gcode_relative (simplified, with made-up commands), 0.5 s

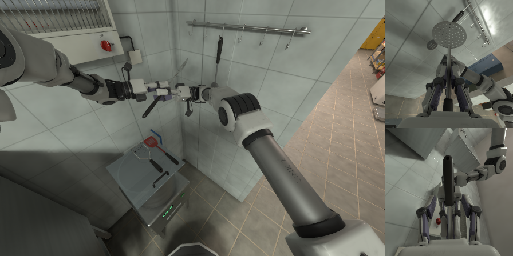R 639 100 1356, -39 90 20, -58 -41 71, 58. L 682 74 1378, 47 -87 -12, -58 -41 70, 8. Camera 141 -5 1628, 73 -6 -68, -8 -100 0

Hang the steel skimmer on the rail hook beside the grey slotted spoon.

T1 G91 G1 X-2.3 Y-1.2 Z0.7
T2 G91 G1 X-0.5 Y-1.3 Z0.7 A0.0 B0.0 C0.0 S0.4
